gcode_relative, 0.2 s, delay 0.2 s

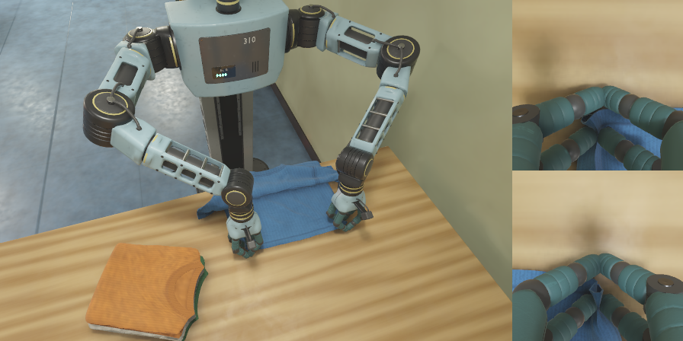R 551 -100 822, 26 0 -97, 0 -100 0, 0, tips 19 -3 131, 19 6 133, -19 8 132, -19 -8 132. L 562 193 818, 26 2 -96, 1 -100 -1, 0, tips 19 8 127, 19 -2 125, -19 -8 128, -19 8 127. Base. Camera 839 -173 1567, -57 19 -80, 30 95 1

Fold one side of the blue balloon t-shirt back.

T2 M100 (thumb) 0.0 -4.2 0.0
T2 M100 (index) 0.0 3.1 -0.4
